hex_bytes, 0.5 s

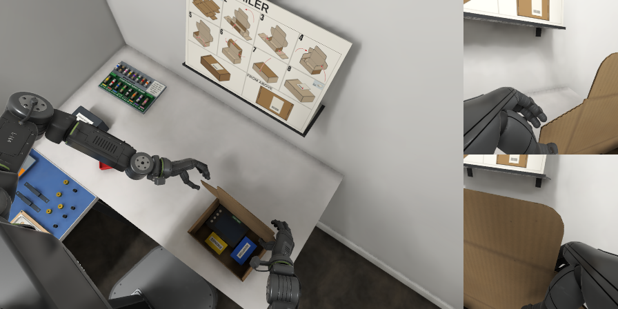R 109 926 120, -37 83 41, 64 -8 76, 50, tips 12 8 105, 18 71 105, 3 70 105, -10 70 103, -23 73 92. L -94 924 276, 57 69 -46, -66 4 -75, 30, tips 13 -18 104, 18 -61 105, 3 -61 105, -11 -62 102, -23 -63 92. Base. Camera 1112, 0 93 37, 100 0 0

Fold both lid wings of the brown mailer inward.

6F49547448068457F54898008008008008008008008008008008178017FD8147F46AB55E6C37216529E679D80185D8017FF7AA8008067AB8018007B08007FE7AA801800800800
